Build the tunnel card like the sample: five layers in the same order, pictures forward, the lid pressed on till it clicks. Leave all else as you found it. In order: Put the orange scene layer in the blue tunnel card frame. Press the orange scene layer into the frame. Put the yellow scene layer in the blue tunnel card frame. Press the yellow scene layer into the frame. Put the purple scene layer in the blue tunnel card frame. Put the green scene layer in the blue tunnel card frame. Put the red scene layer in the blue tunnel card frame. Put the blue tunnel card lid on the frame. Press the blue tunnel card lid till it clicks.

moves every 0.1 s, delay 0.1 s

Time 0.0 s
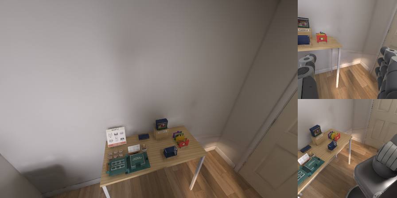C527 R639700278521507597598493479152t500408676i530590678m500590678r470590678e640603245 E512527

hold
E508510
E529536
E556568
E578596
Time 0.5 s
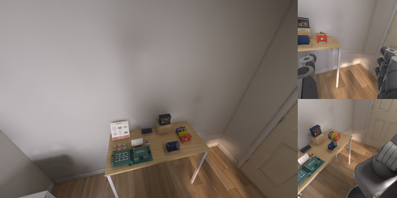C534 R643696265531507595595493469152t500408676i530590678m500590678r470590678e641600231 E518534

E587607
E579597
E557569
hold
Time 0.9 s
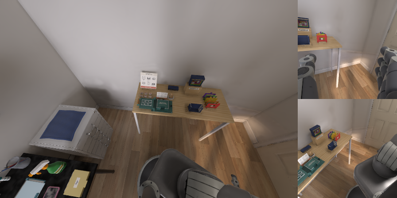C558 R648687220561507579579493439152t500408676i530590678m500590678r470590678e635591189 E537558

hold
hold
hold
hold
hold
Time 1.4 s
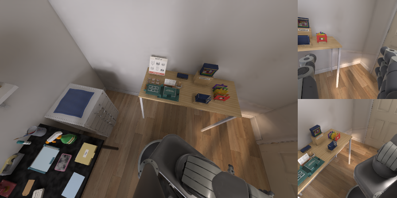C561 R648686214565507576576493435152t500408676i530590678m500590678r470590678e633590184 E540561

hold
Ri500503499r500503499
Ri500513494r500513494
Ri500520490r500520490
Ri500527483r500527483
Ri500521485r500521485
Ri500513490r500513490
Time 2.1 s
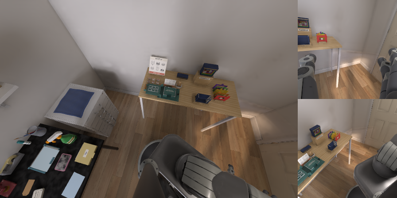C561 R648686214565507576576493435152t500407676i530615665m500590678r470615665e633590184 E540561

Ri500507494r500507494
hold
Rt500501500m500499500
R507503500497501499500t500509500m500491500
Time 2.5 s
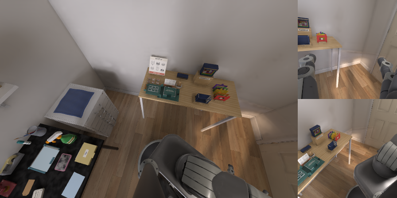C561 R648686214565507576576493435152t500408676i530625657m500590678r470625657e633590184 E540561

R519507501491503497500t500512500m500488500
R535512502482505495500t500511499m500489499
R551518504474507493500t500509499m500490499
R559521505468508493500t500507500m500489500e518485563
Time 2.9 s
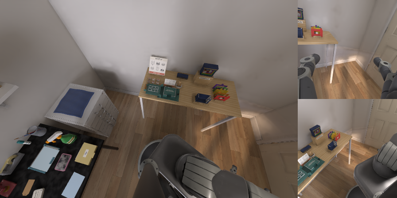C561 R662692215571520568570471435130t500421676i530625657m500575678r470625657e638587197 E540561

R560521506463508494500t500507500m500488500e510478563
R554519509461506495500t500507500m500488500e502472557
R545516511462503498500t500507500m500488500e497472554
R536514515463501501500t500508500m500488500e492470554
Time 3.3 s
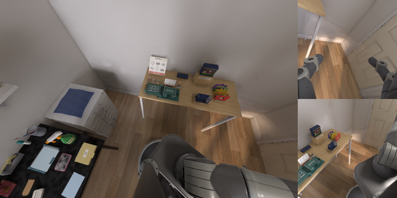C561 R684700217577542548563438453110t500428676i530625657m500562678r470625657e640578221 E540561

R527513520463499504500t500508499m500488500e488471557
R515511525464496507500t500509500m500488500e483471558
R504509531466492510500t500509500m500488500e478472556
R492507536469489513500t500510500m500488500e474473551
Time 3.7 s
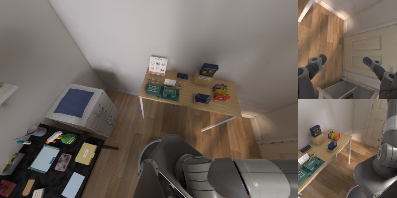C561 R694707226572565523568427494087t500437676i530625657m500547678r470625657e634567244 E540561

R481505541471487516500t500510500m500488500e470471544
R469503545475485518500t500510500m500488500e468473540
R460501549480483520500t500511500m500488500
R455498548484482520500t500511500m500488500
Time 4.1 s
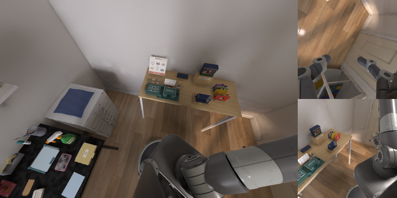C561 R681709247547588505580455540058t500450676i530625657m500531678r470625657e621555262 E540561

R452496546488482519500t500512500m500488500
R450495543491482519500t500512500m500494500
R450493541493482518500t500512500m500495500
R450490540496482517500t500513500m500496500
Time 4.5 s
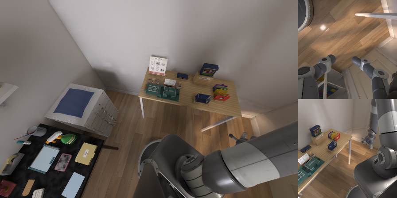C561 R659707266522598500573484566034t500463676i530625657m500520678r470625657e613546260 E540561

R448488539498483517500t500513500
R447486536500483517500t500513500
R447485535502483518500t500503499i500499501m500494499r500499501
R447484534503484517500t500508496i500494505m500485494r500494505
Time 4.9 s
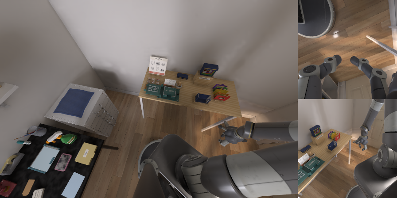C561 R636702282497600501555501583016t500476676i530625657m500516678r470625657e614543247 E540561

R447482533504484517500t500502499i500500501m500499499r500500501
R446480532505484517500t500508498i500497502m500495497r500497502
R446478530505484516500t500499502i500503497m500508503r500503497
R446476528506485516500t500498501m500504502
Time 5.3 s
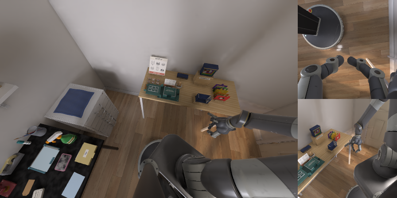C561 R615694295477597503536506593005t500481674i530621659m500510675r470621659e616543241 E540561

R446475527507485516500t500502499i500499501m500497499r500499501
R446473525508485516500t500501501i500501499m500503501r500501499
R446471523509486516500t500501500i500500501m500499500r500500501e515514488
R454474520508488515500t500500501i500502499m500506502r500502499
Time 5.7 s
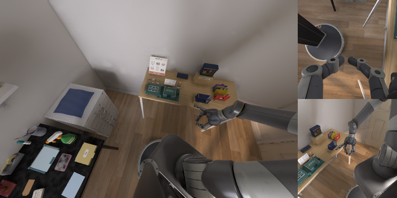C561 R590683306455589504512501599008t500481675i530623658m500513677r470623658e620547238 E540561

R466480514506491511500m500504501
R479487508504495507500
R491494503502498504500
R498499500501500502500
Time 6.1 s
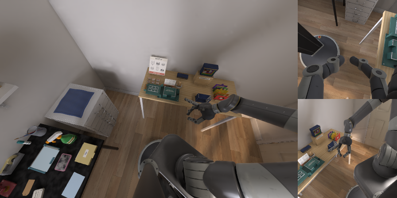C561 R577675311444582505500495600012t500481676i530625657m500517678r470625657e623550237 E540561

R501500500
hold
B502500497
B507500489
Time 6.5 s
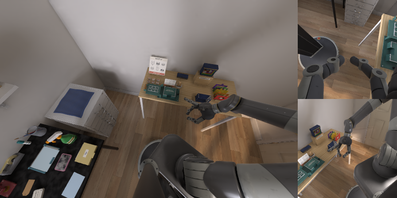C561 R577675311443582505501494600013t500481676i530625657m500517678r470625657e623550236 E540561

B515500477
B522499465
B529499454
R502500500 B535498446
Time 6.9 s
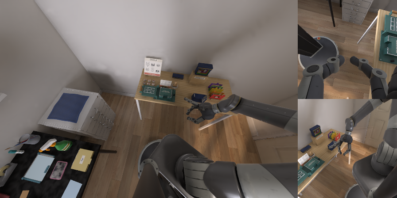C561 R577675311443582505501494600013t500481676i530625657m500517678r470625657e623550236 E540561

B540498438
B544497432
B547497428
B549497426
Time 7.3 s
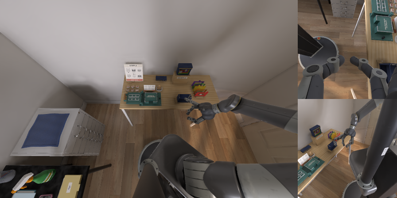C561 R577675311443582505501494600013t500481676i530625657m500517678r470625657e623550236 E540561

B549497425
B548496424
B546497428
B543497436
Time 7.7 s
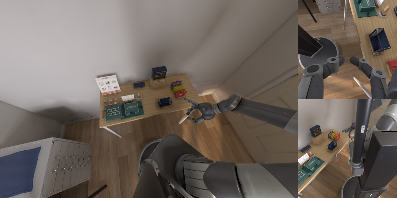C561 R577675311443582505501494600013t500481676i530625657m500517678r470625657e623550236 E540561

B539498442
B533498449
B527498458
B520499469
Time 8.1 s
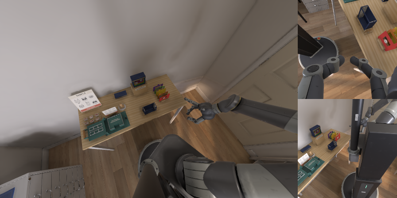C561 R577675311442582505501494600013t500481676i530625657m500517678r470625657e623550236 E540561

B512499483
R498500500 B505499494
B506499506
B515500521
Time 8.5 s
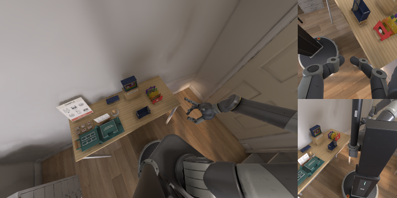C561 R577675311442582505501494600013t500481676i530625657m500517678r470625657e624550237 E540561

R500500501 B526500538
R500501503 B536501552
B543502563
B547503570
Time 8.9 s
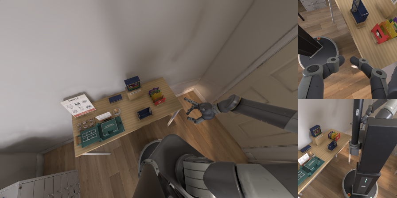C561 R577675311443582506501494600013t500481676i530625657m500517678r470625657e623550237 E540561

B549503573
R499500501500499500500 B549503572
B546503568
B540503560
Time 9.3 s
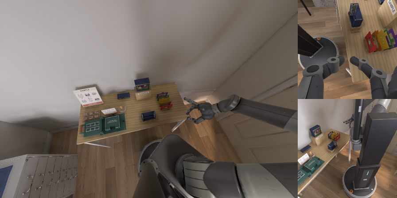C561 R576675311442582505500494600013t500481676i530625657m500517678r470625657e624550240 E540561

R500500499 B533502548
B523501533
B513501518
R500499498500501500500
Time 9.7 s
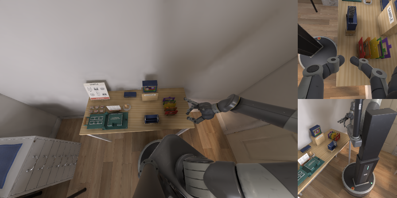C561 R576675311442582505500494600013t500481676i530625657m500517678r470625657e623550237 E540561

R500499498
hold
hold
hold
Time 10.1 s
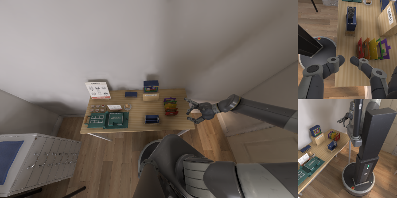C561 R577675311443582505501494600013t500481676i530625657m500517678r470625657e623550237 E540561

hold
hold
R492504507
R484508516500500499500
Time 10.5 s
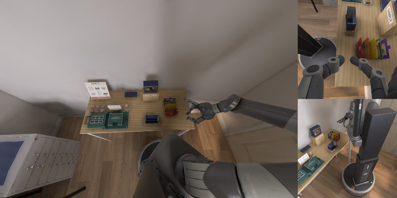C561 R576675312443582505501494600013t500481676i530625657m500517678r470625657e623551238 E540561

R476512525
R470514531500500498500
R467515533
R466516533501500498500
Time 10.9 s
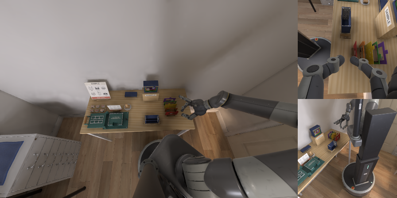C561 R565681323444583504500495600013t500481676i530625657m500517678r470625657e623555255 E540561

R466517533501499498500
R468519532501500498500
R474526526501500498500
R482531518
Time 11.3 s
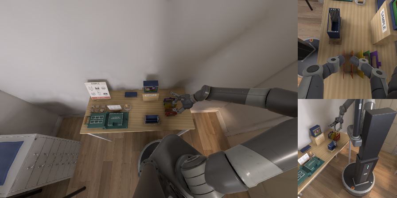C561 R551689337446584504499495600013t500481676i530625657m500517678r470625657e619561275 E540561

R491530510
R497526503
R500521500
R500517499
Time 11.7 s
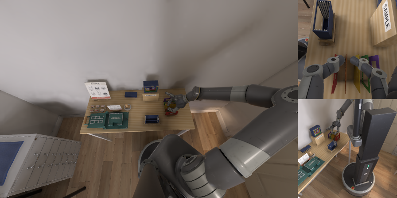C561 R547702341446584504499494600013t500481676i530625657m500517678r470625657e619570283 E540561

R500510500
hold
hold
hold
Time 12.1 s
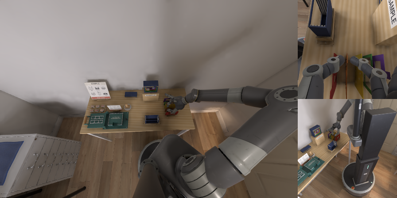C561 R547706341446584505499494600013t500481676i530625657m500517678r470625657e619572284 E540561

Rt500503500m500497500
Rt500504500m500496500
Rt500504500m500496500
Rt500504500m500496500
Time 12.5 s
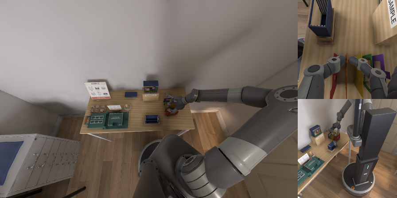C561 R547705341447584505499494600005t500485676i530625657m500513678r470625657e619572284 E540561

Rt500504500m500496500
Rt500504500m500495500
R500498500t500504500m500495500
R500490500t500501500m500498499
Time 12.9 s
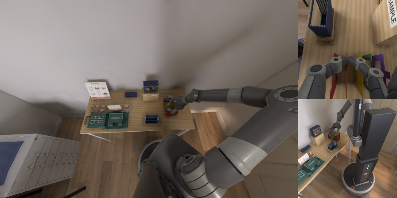C561 R547705341447584505499494600000t500487676i530625657m500510679r470625657e619571284 E540561

R500479500t500504498i500498502m500493496r500498502
R500467499t500507496i500494505m500489494r500494505
R499458499t500507496i500491508m500488494r500491508
R496453498500500499500t500508497i500492506m500488495r500492506
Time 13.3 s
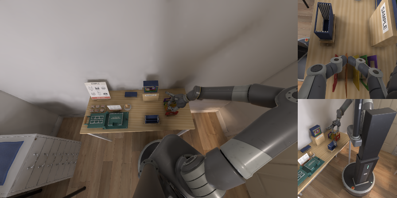C561 R547692341447585505499494600000t500488675i530619662m500509677r470619662e617561278 E540561

R489453494i500492506r500492506e488468476
R475464487500500500500i500492506r500492506
R463478480t500507497i500492505r500492505
R456490477i500493505r500493505
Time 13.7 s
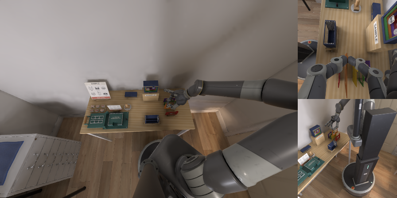C561 R535675334448585506500493600000t500489675i530608670m500509677r470608670e609548270 E540561

R453498475500500500500
R453502475i500496502r500496502
R454502475i500501499r500501499
R455502475i500502499r500502499
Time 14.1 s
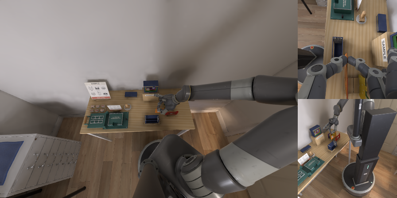C561 R516676325448586506500493600000t500489675i530604672m500509677r470604672e599543274 E540561

R457502477501500500500i500498501r500498501
R466501481i500498501r500498501
R477501487
R489500493i500498501r500498501
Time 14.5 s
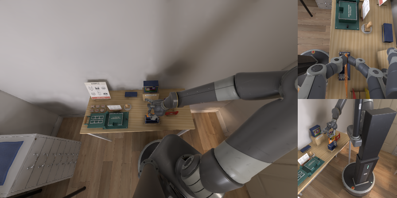C561 R502677316449586506500492600000t500489675i530604673m500509677r470604673e589540279 E540561

R497500498
hold
hold
R500506500500501500500
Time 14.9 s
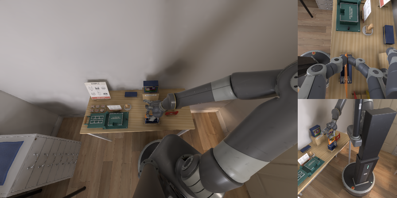C561 R500677316449586506500492600000t500489675i530602674m500509677r470602674e588540279 E540561

R500511499501501499500
R500513499
R500512500
R500513500
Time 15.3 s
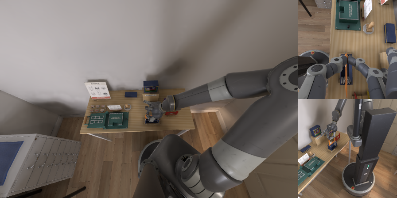C561 R500682316449586507500492600000t500489675i530602674m500509677r470602674e587542284 E540561

R501516500i500498501r500498501
R500523500
R500529500
R500531500
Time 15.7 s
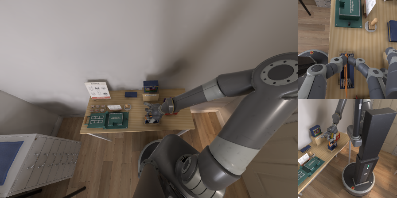C561 R500692316449586507500492600000t500489675i530600674m500509677r470600674e586549293 E540561

R500529500
R501523499
R501517500
R500509500
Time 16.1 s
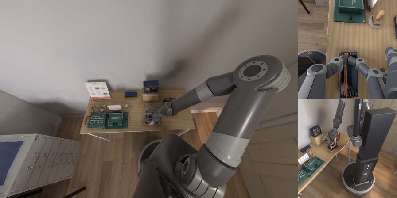C561 R500703316449586507500492600000t500489675i530600674m500509677r470600674e585558301 E540561

hold
hold
Rt500503499m500494498
R500499500t500501500m500499500
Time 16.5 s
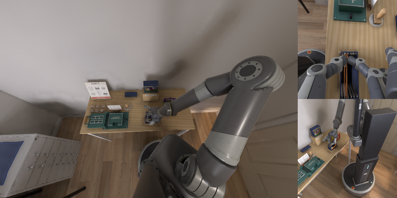C561 R500703316449586508501492600000t500489675i530600674m500509678r470600674e585559302 E540561

R500497499t500498500m500501500
R500494499t500497500m500503500
R501485500t500496499m500503499
R503476502t500495500i500507496m500505500r500507496
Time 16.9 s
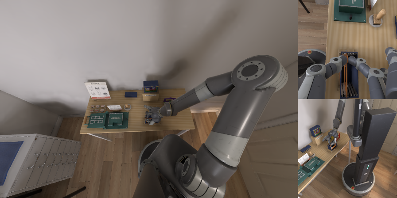C561 R501698316449586508501491600004t500485675i530600674m500513677r470600674e585555299 E540561

R512473508499500501500i500514491r500514491
R522476515t500497501i500514491r500514491
R533486524i500513490r500513490
R540496529i500512491m500501500r500512491
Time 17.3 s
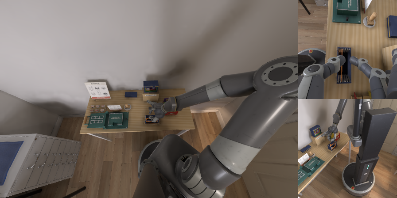C561 R512690324449586507501492600011t500482676i530617663m500516678r470617663e594550289 E540561

R542500530499499501500t500499500i500509493r500509493
R543500530
R543500530500500501500i500502498r500502498
R542501530500500501500
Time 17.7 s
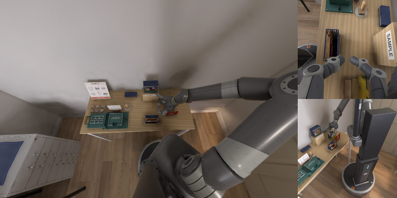C561 R531690337447585506500493600012t500481676i530623659m500516678r470623659e607556283 E540561

R542501530i500502498r500502498
R542502530
R538510527500500500500
R532519523
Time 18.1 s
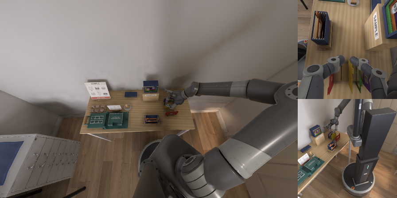C561 R548693349447584505500493600012t500481676i530623659m500517678r470623659e615564282 E540561

R519524514500500500500
R507525505
R501523500
R500518500
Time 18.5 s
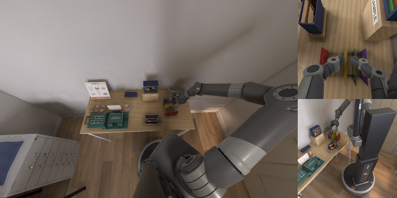C561 R552703352446584505499494600012t500481676i530623659m500517678r470623659e618573287 E540561

R500510500
hold
hold
hold
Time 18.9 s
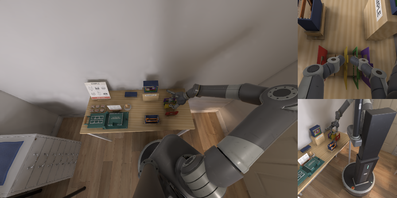C561 R552705352447585505500493600012t500481676i530623659m500517678r470623659e618575288 E540561

Rt500504500i500502498m500496500r500502498
Rt500505500m500495500
Rm500495500
Rt500505500m500495500
